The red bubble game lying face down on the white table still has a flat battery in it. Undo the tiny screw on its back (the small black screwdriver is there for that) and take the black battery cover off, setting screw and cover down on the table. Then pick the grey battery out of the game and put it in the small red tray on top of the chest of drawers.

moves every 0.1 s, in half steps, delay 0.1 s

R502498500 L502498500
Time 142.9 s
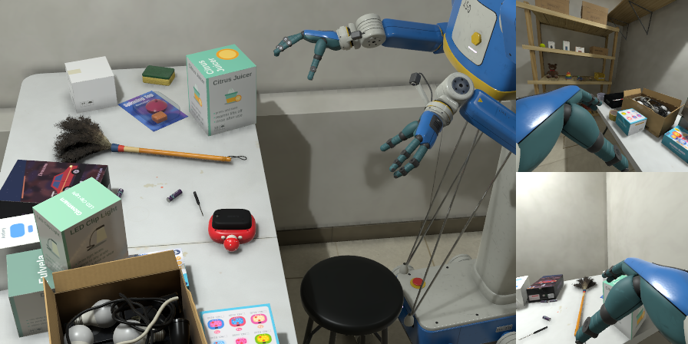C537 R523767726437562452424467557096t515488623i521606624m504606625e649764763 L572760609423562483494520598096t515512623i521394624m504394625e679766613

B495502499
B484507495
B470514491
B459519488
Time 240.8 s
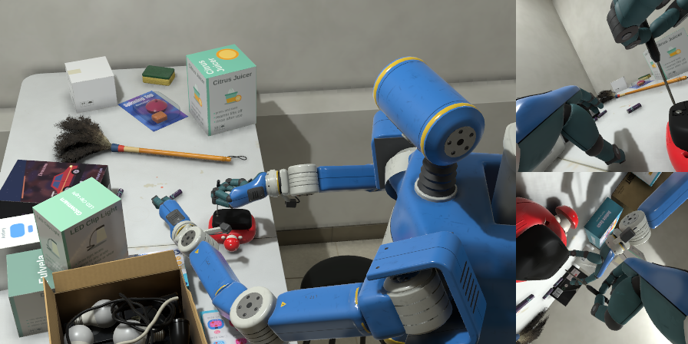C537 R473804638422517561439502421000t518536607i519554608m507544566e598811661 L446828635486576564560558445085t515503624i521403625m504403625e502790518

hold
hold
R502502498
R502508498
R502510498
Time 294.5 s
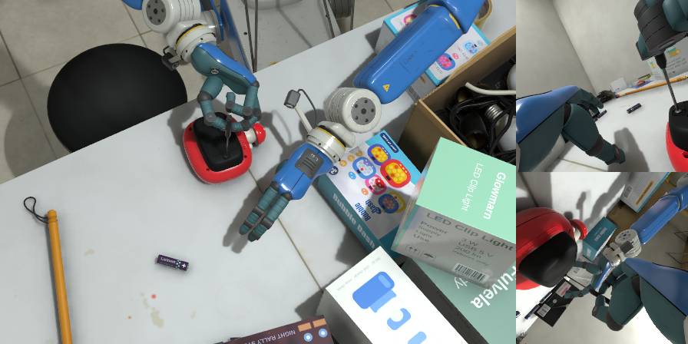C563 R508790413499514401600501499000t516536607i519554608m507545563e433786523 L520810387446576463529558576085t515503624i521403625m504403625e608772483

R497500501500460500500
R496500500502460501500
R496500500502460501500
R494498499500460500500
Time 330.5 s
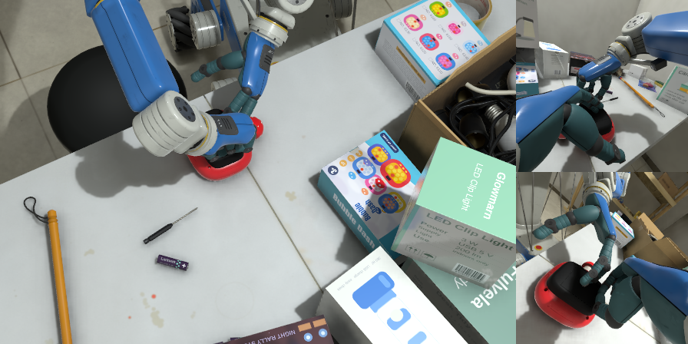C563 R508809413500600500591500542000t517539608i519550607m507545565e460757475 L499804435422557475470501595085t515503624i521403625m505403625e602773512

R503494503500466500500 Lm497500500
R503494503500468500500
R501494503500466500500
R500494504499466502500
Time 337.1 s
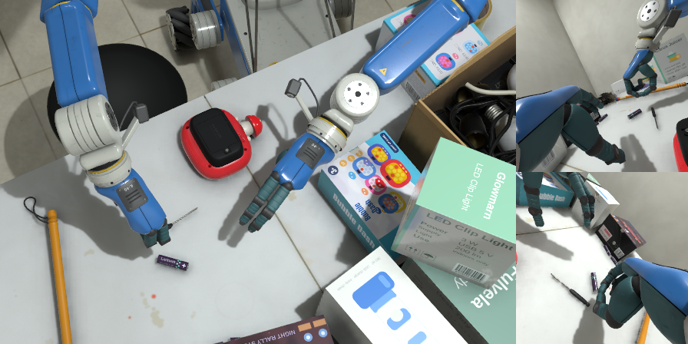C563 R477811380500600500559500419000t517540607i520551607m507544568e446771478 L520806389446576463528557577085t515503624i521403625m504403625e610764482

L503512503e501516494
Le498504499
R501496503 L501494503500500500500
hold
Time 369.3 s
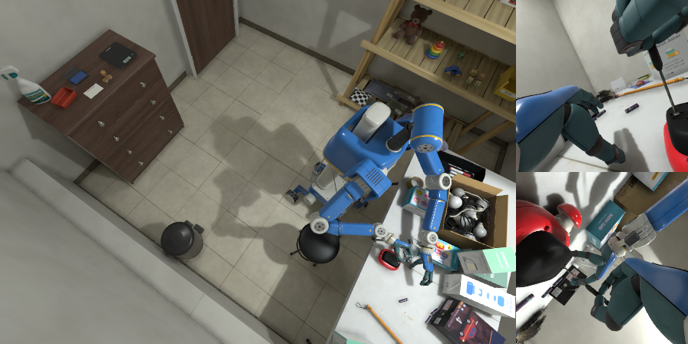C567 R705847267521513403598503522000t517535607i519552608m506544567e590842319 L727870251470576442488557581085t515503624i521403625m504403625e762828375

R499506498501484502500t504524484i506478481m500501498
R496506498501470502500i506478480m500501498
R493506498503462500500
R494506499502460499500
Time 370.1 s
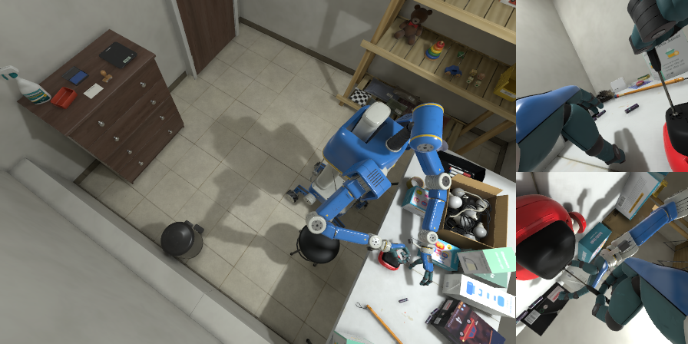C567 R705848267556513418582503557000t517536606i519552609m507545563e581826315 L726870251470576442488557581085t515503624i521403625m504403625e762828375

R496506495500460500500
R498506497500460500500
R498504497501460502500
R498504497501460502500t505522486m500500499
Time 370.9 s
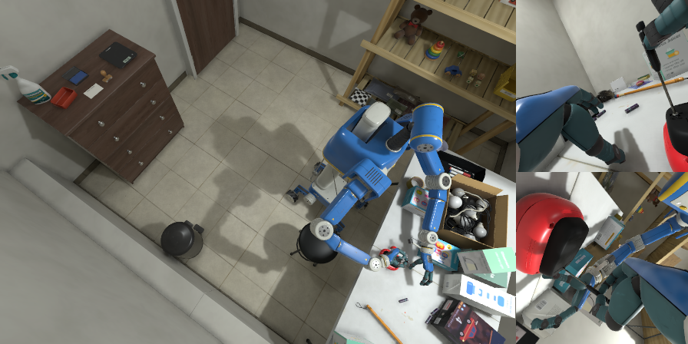C567 R706848267591513460540503592000t516536606i519552609m507545562e586816305 L727870251470576442488557581085t515503624i521403625m504403625e762828375

R499506496501460502500
R498506497500460500500
R499506498500460500500
R500506497500460500500
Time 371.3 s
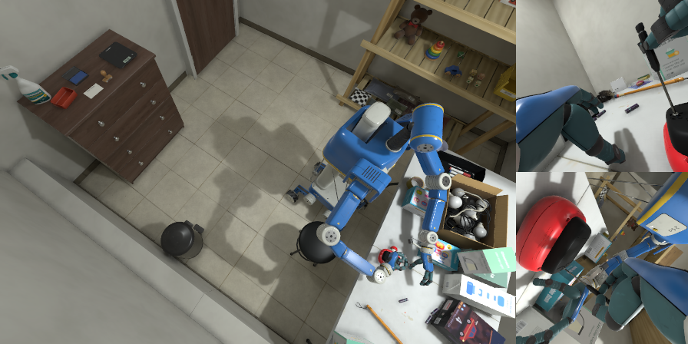C567 R706848268598513486513503599000t517536606i519552609m507545562e594817298 L727870251470576442488557581085t515503624i521403625m504403625e762828375

R500506497501460502500
R500506497500460503500
R502506499498460501500
R503506498498460501500
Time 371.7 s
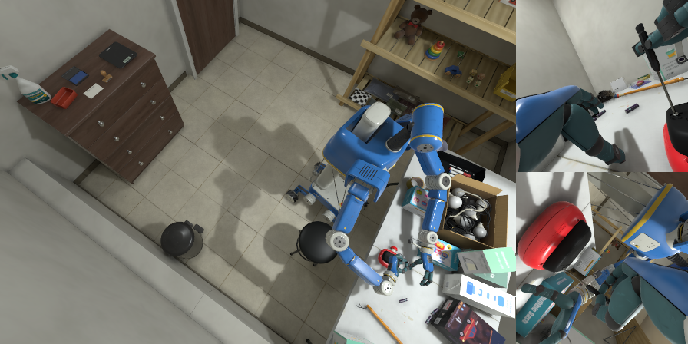C567 R705848268598513514486503599000t517536606i519552609m507545562e606820292 L727870251470576442488557581085t515503624i521403625m504403625e762828375

R503506498500460500500
R503506498500462500500
R503506500500474500500
hold
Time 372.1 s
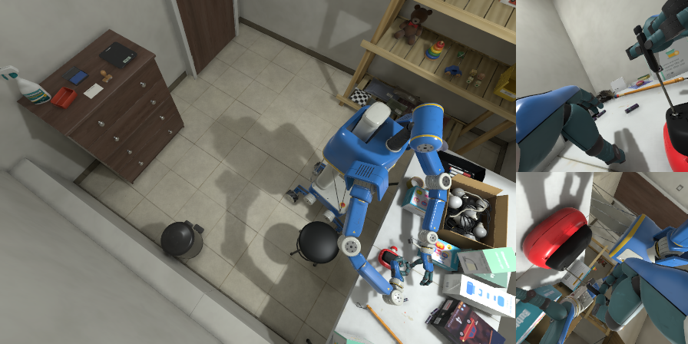C567 R705848268591513540460503591000t517536606i519552609m507545562e622822286 L727870251470576442488557581085t515503624i521403625m504403625e762828375

R500506503500498503500
hold
hold
R501502502
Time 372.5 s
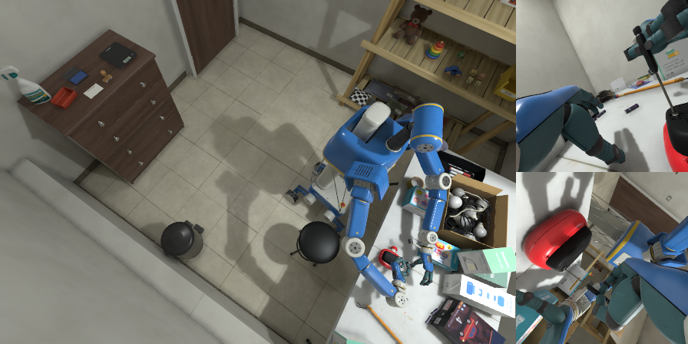C567 R705848268589513544455503589000t517536606i519552609m507545562e625822286 L726869251470576442488557581085t515503624i521403625m504403625e762828375

R500498503
R500496503
R500494503
hold
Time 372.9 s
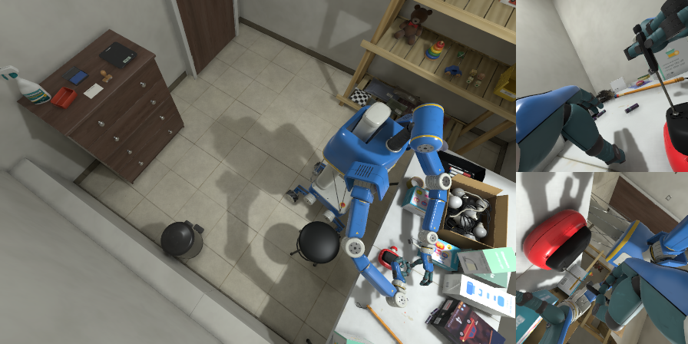C567 R705848268589514544455503589000t517536606i519552609m507545562e624822286 L727870251470576442488557581085t515503624i521403625m504403625e762828376

hold
hold
hold
hold
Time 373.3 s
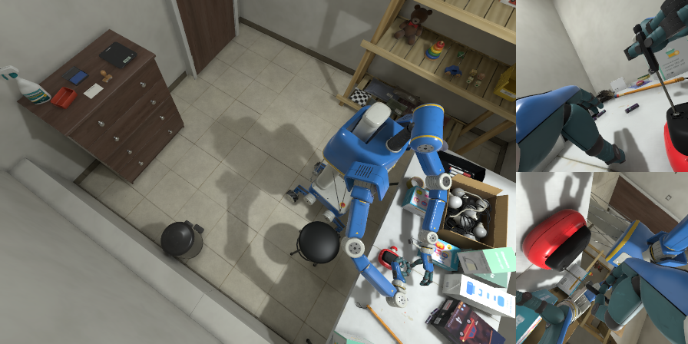C567 R706847268589514544455503589000t518536606i519552609m507545562e624822286 L727870251470576442488557581085t515503624i521403625m504403625e762827376

R500490503t503518490i505480482
R500486503t502514493i504483485
R500484503499506498500t501510496i503486489m500500499
R501488504500514500500t501507498i502489491
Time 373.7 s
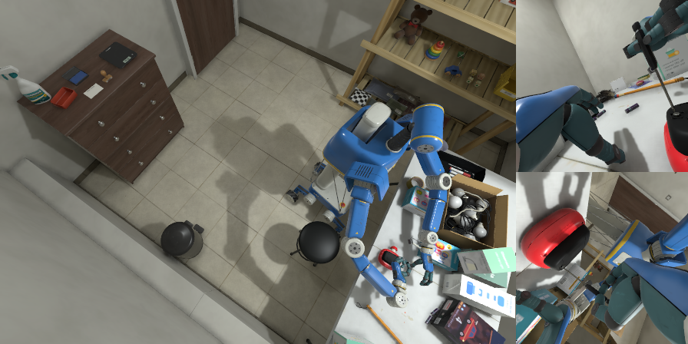C567 R705846268589514544455503589000t518536606i519552609m507545562e624821285 L727870251470576442488557581085t515503624i521403625m504403625e762827376

R499494506500534500500t501505499i502490492
R498496507500552500500i501492493m500500501
R496496511500572500500t501505498i501493494
R497496512500586500500t501504498i500494495
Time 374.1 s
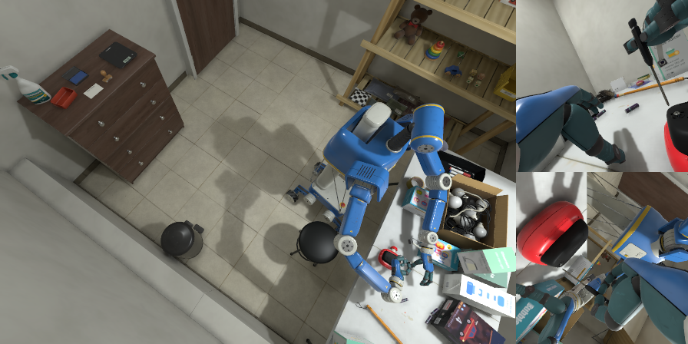C567 R706845268596514524475503597000t518535607i521552608m507545562e611820289 L727870251470576442488557581085t515503624i521403625m504403625e762828376

R500496513500594500500
R504496512498594501500i498495496
R506498511498592501500i499495497m500500501
R504498509498592501500m500499502
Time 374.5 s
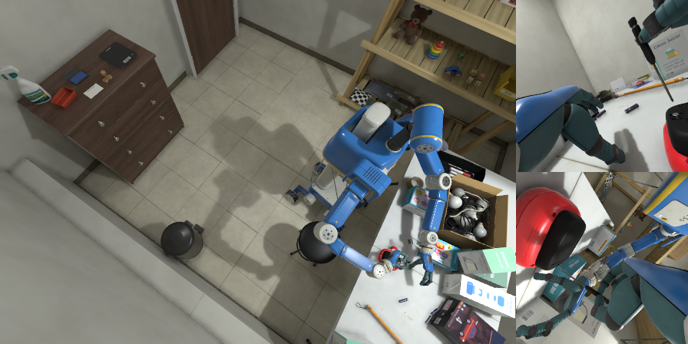C567 R706845267592514464536503593000t518535607i520552608m507545563e587813303 L726870251470576442488557581085t515503624i521403625m504403625e762828376

R503496508500588500500t500504499i501495497
R502496506499586498500
R504496505499582498500m500500501
R504496505500564500500
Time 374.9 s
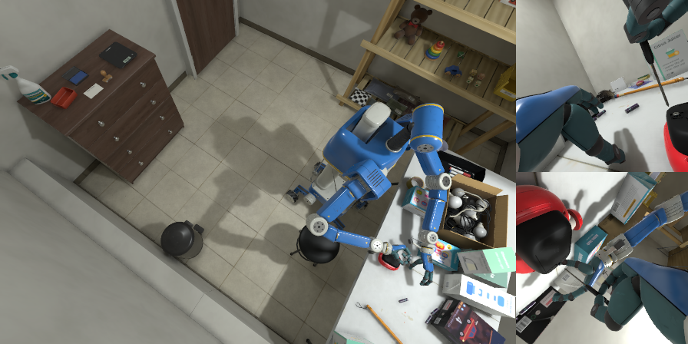C567 R706845266554514417583504555000t518535607i519552608m507544564e581822313 L727870251470576442488557581085t515503624i521403625m504403625e762828376

R504496505500544500500m500500501
R501498504500524500500
R501498504500512500500m500500501
R500496503t500503499
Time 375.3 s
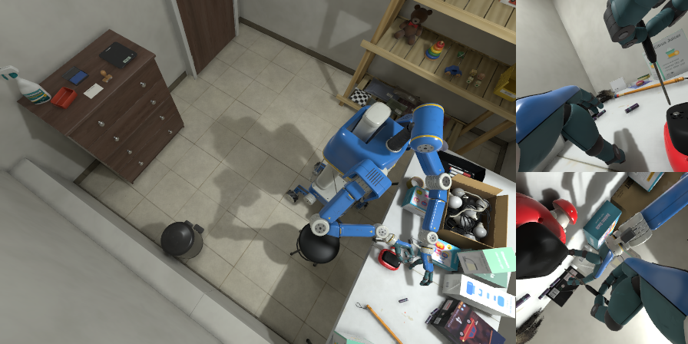C567 R705845266523514404597504524000t518535607i519552608m507544565e589838316 L727870251470576442488557581085t515503624i521403625m504403625e762828375

hold
hold
hold
hold
R500480503
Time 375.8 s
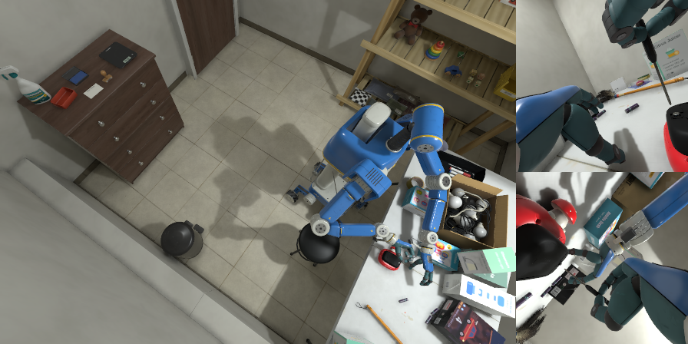C567 R705845266521514403597504522000t518535607i519552608m507544566e590839316 L727870251470576442488557581085t515503624i521403625m504403625e762828375

R500466500501500502500
R498468494510502500500
R495482484519506498500
R493496475529508498500
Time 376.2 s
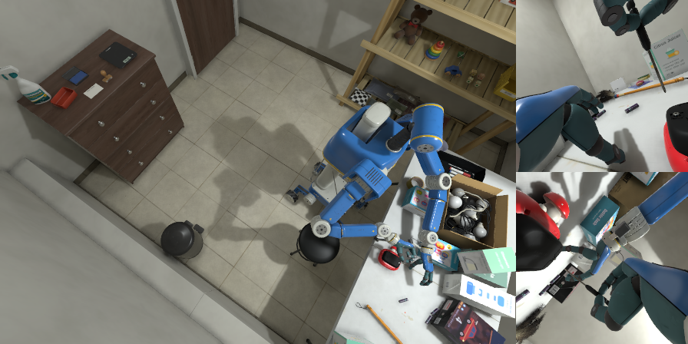C567 R705841266521517404598503522000t518535607i519552608m507544566e590835312 L727870251470576442488557581085t515503624i521403625m504403625e762828375

R493506468533510497500
R492510463538512497500
R491512464538512497500
R491510464538510497500
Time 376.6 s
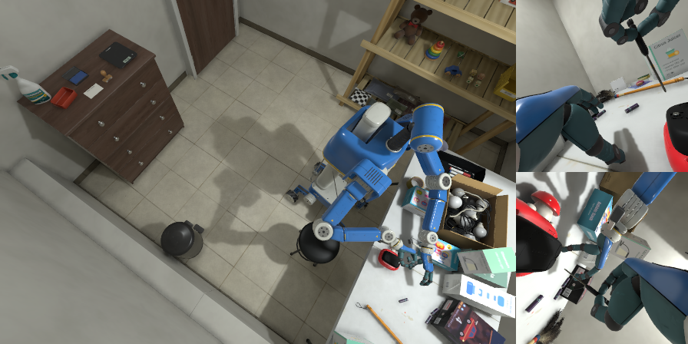C567 R703843259515537408599497515000t518535607i519552608m507544566e591829307 L727870251470576442488557581085t515503624i521403625m504403625e762828375

R491512464538510497500
R491510462538510497500
R491512462538510497500
R491512464538512497500
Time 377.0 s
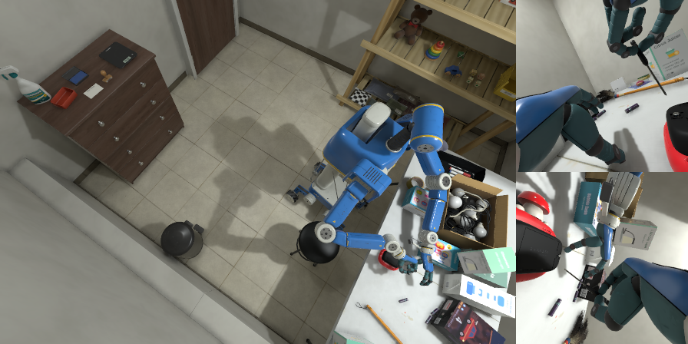C567 R701847252510560421599492506000t518535607i519552608m507544566e591822302 L727870251470576442488557581085t515503624i521403625m504403625e762828376

R491514464539512498500
R489514463539510498500
R491512462538510497500
R491512462538510497500
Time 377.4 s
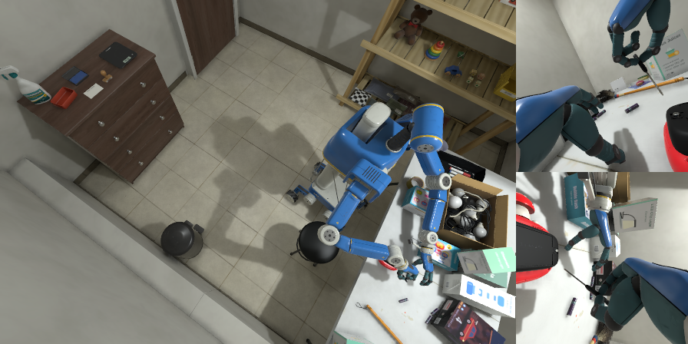C567 R699851244506579439599490496000t518535607i519552608m507544566e594815298 L727870251470576442488557581085t515503624i521403625m504403625e762828376

R491512462538510497500
R489514463536512498500
R489514463536512498500
R489518463538510497500
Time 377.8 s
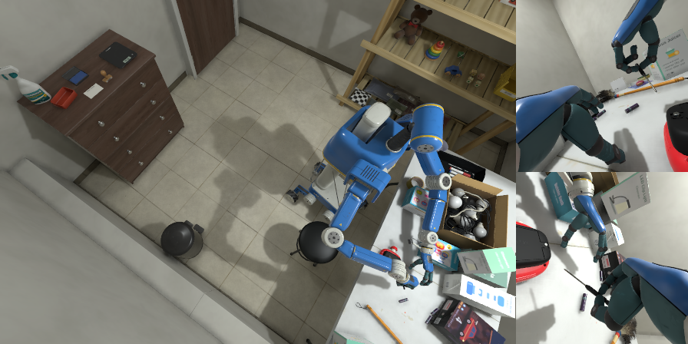C567 R697855237504592462598490485000t518535607i519552608m507544566e598813295 L727870251470576442488557581085t515503624i521403625m504403625e762828376

R492522463536510495500
R496534468538512497500
R498546474538512497500
R501560479536510498500
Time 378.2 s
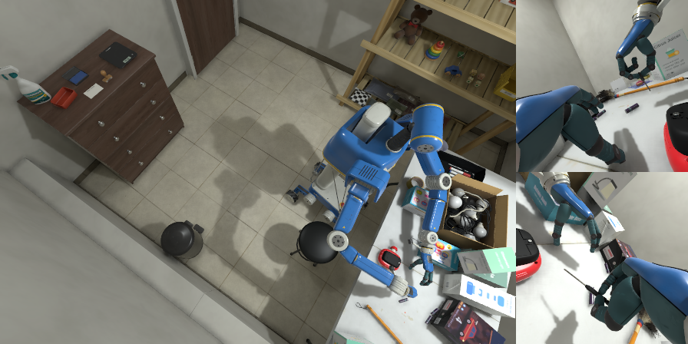C567 R695861230505599487597492475000t518535607i519552608m507544566e605817291 L727870251470576442488557581085t515503624i521403625m504403625e762828376

R502568483535510496500
R505568486533510497500
R502558489526508498500
R501540494516504501500
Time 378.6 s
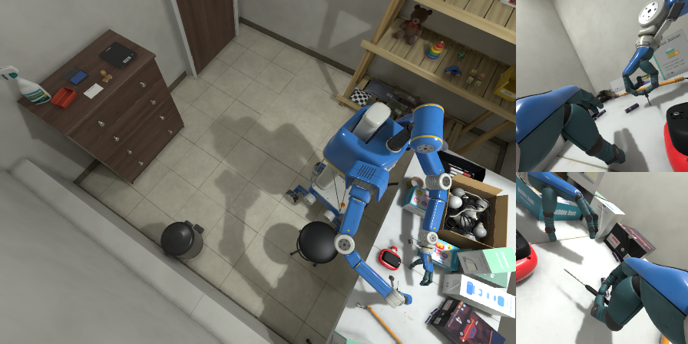C567 R695875226507599513594497467000t518535607i519552608m507544566e616825289 L727870251470576442488557581085t515503624i521403625m504403625e762828376

R500526500507502500500
R501514502
R500512503
R500506503
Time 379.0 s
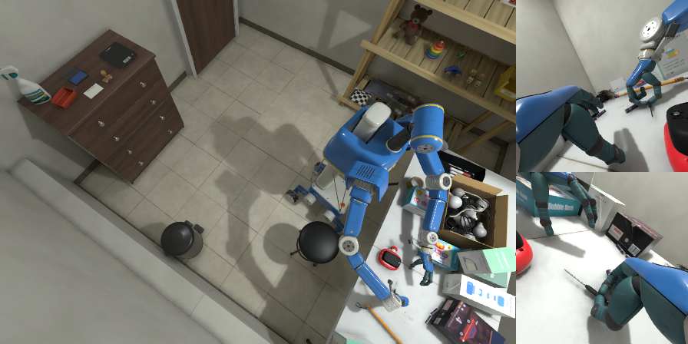C567 R696882226508598521594500465000t518535607i519552608m507544566e622828289 L727870251470576442488557581085t515503624i521403625m504403625e762828376

R500502503
hold
hold
R500502503
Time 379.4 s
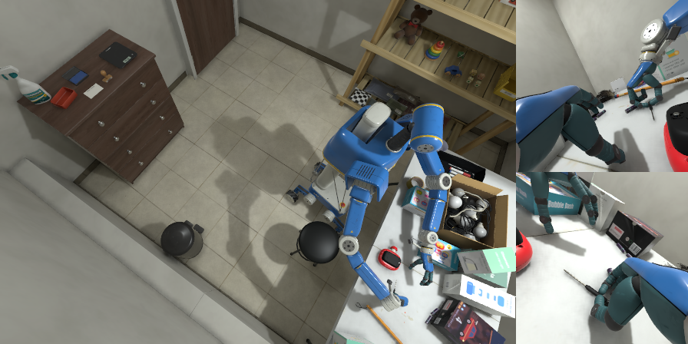C567 R696883226508598520594499465000t518535607i519552608m507544566e622829289 L727870251470576442488557581085t515503624i521403625m504403625e762828376

hold
R500502503
hold
hold
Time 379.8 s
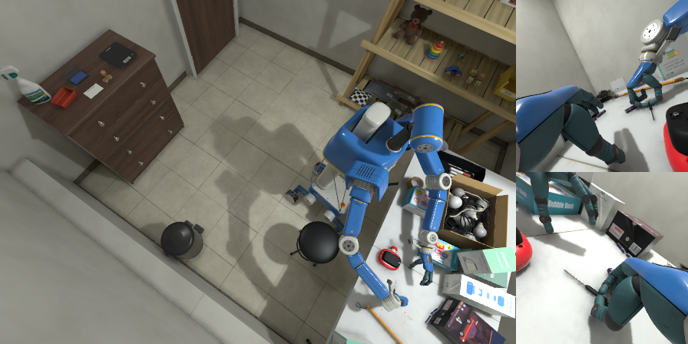C567 R696883226508598520594499465000t518535607i519552608m507544566e622829289 L727870251470576442488557581085t515503624i521403625m504403625e762828376

Rt500502500i501498499
Rt500500501i500499500
Rt500498500i500502500
Rt500495500i499504500
Rt499489499i498514499m500500502
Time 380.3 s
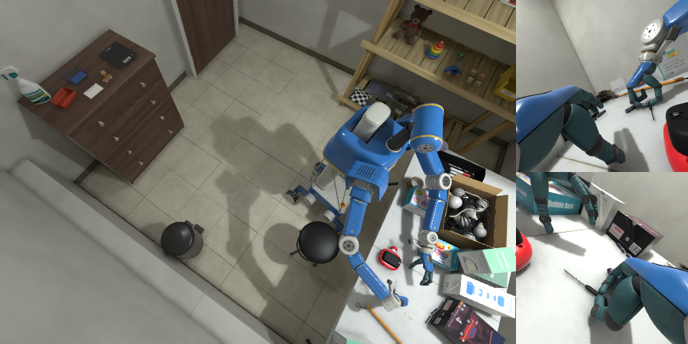C567 R696883226508598520594499465000t518534607i519553608m507544566e622829289 L727870251470576442488557581085t515503624i521403625m504403625e762828376

Rt499489500i498515500m500498504
Rt499489501i499510500m500498505
Rt499493500i499503500m500499506
Ri500499500
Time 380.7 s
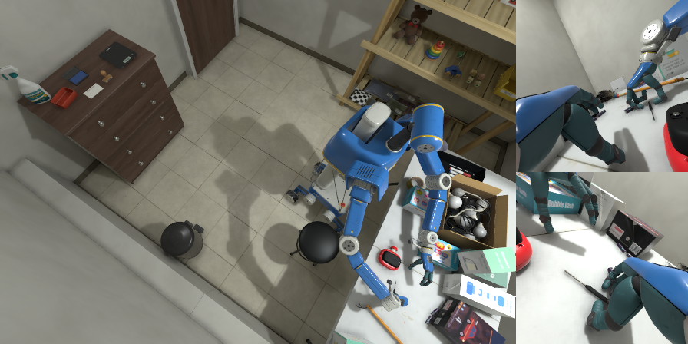C567 R696883226508598520594499465017t517523606i517567608m507542569e622829289 L727870251470576442488557581085t515503624i521403625m504403625e762828376

Rt500502501m499502504
Rt500502501
Rm500501501
R500502503t500505500
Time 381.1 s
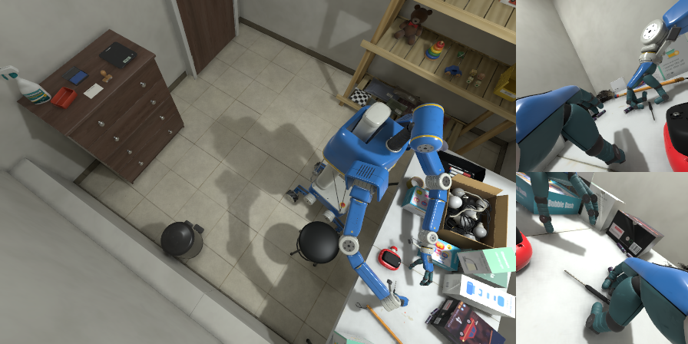C567 R696883226508598520594500465018t517522606i517567608m506543574e622829289 L727870251470576442488557581085t515503624i521403625m504403625e762828376

R500498503t500502499i500498499m500500499
R500484503t500503500i501497499m500500497
R501466504500498500500t500502500m500500497
R501448512497488500500t500502500m500500497
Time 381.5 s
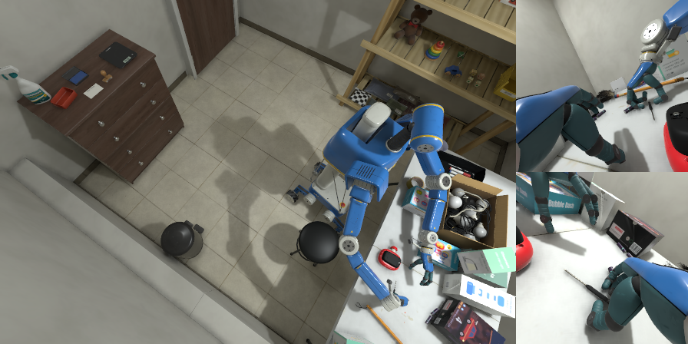C567 R696883226508598520594500465015t517525606i518565607m506544573e622828289 L727870251470576442488557581085t515503624i521403625m504403625e762828376

R504440522494478499500t500502500i499502500m500500502
R506434531493468498500
R507432535493464498500t501504501i500497501
R509438538493460498500t501505500
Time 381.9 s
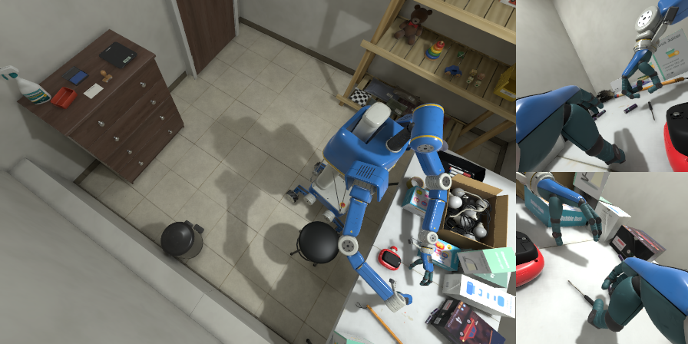C567 R696872229506598518598498478013t517527606i517566607m506543573e620825288 L727870251470576442488557581085t515503624i521403625m504403625e762828376

R510448543494460499500t500501500i500499500
R512464549494458499500t500503499i500498499m500500499
R512480552493460498500t500502500i500499500m500500501
R514492555493460498500t500500499i500498499m500500499
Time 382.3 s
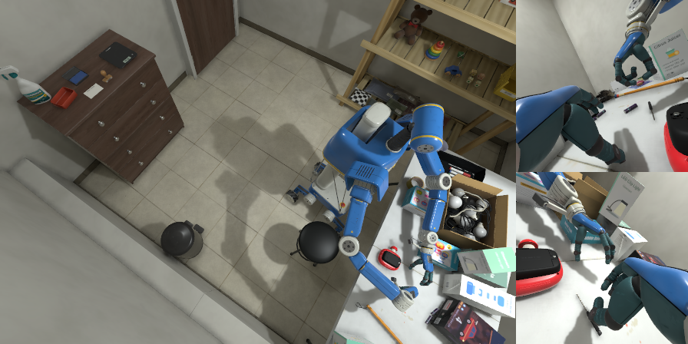C567 R698862237502599514600497507008t517531606i518563608m506544574e620822287 L727870251470576442488557581085t515503624i521403625m504403625e762828376

R512498556493460498500t500500499i500497499m500500497
R514500558493460498500t500499500i500499500m500500501
R512500559493460498500t500502500i500498500m500500499
R511500557493460500500t500501501i500501501m500500502e508498497
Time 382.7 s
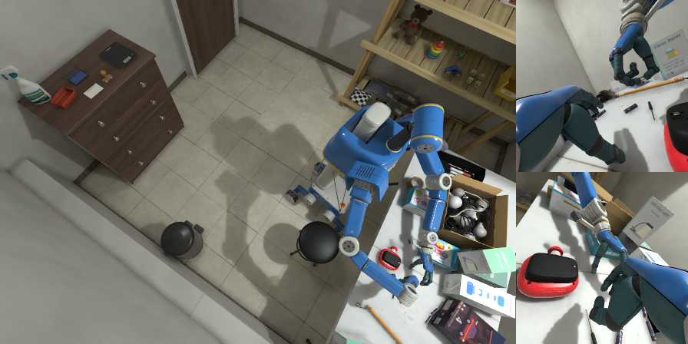C567 R701862247501600509594496535005t517532605i518560607m506543572e620823287 L727870251470576442488557581085t515503624i521403625m504403625e762828376

R512500556493460500500
R512498556493460498500
R512498556493460498500
R512500552493464498500
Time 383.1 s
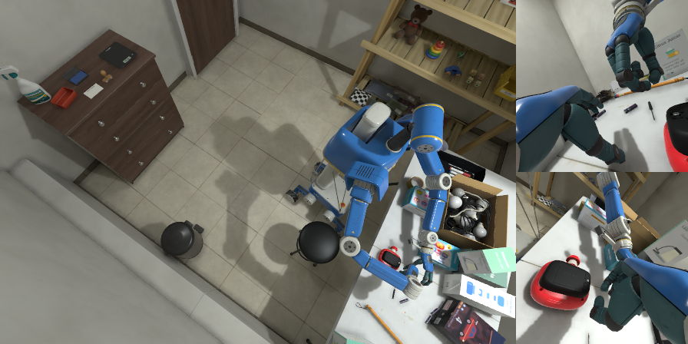C567 R703862258499600504580498560005t517533606i518561608m506543574e621823287 L727870251470576442488557581085t515503624i521403625m504403625e762828376

R511504544496468498500
R506516528497480500500
R502522513
R499518506
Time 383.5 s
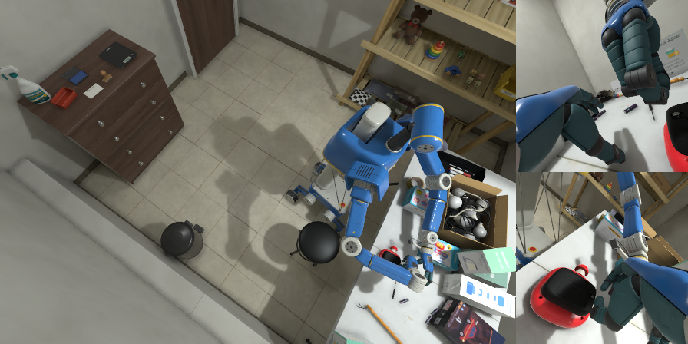C567 R705864266500600500565500576005t517533607i518561608m506543574e623825287 L727870251470576442488557581085t515503624i521403625m504403625e762828376

hold
hold
hold
hold
R498504501
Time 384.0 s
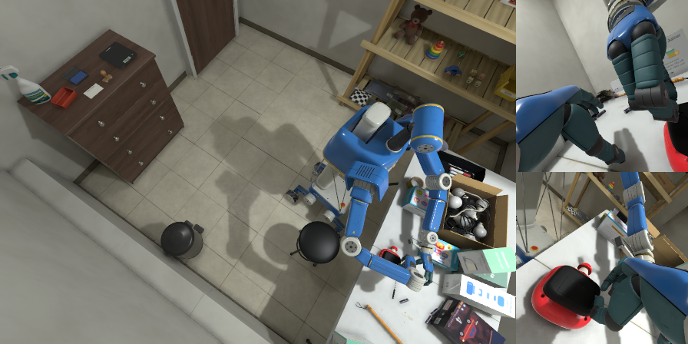C567 R705867267500600500565500576005t517533607i518561608m506543574e623826287 L727870251470576442488557581085t515503624i521403625m504403625e762828376

R498510501
R500514503
R500514503
R500508503
